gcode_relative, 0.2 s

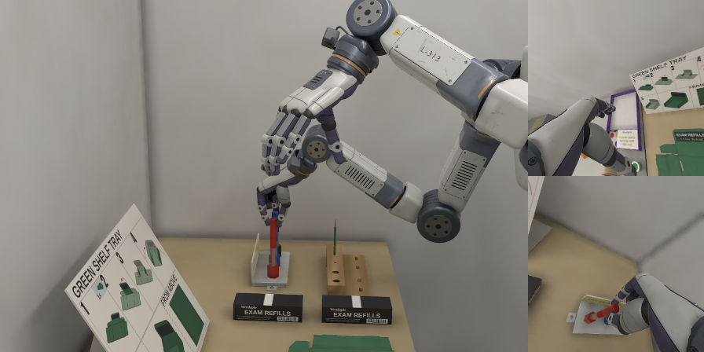R 431 -555 155, 0 0 -100, 67 -74 0, 5, tips 15 33 125, 16 59 126, 7 45 64, -11 43 57, -22 42 52. L 625 -8 452, 0 0 -100, -100 0 0, 96, tips 15 12 123, 21 -106 124, 4 -106 125, -13 -107 122, -28 -104 102. Base. Camera 1090 915 718, -38 -88 -27, -92 40 0

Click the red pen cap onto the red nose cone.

T1 G91 G1 X-0.7 Y0.6 Z-5.5 A0.0 B0.0 C0.0 S0.0
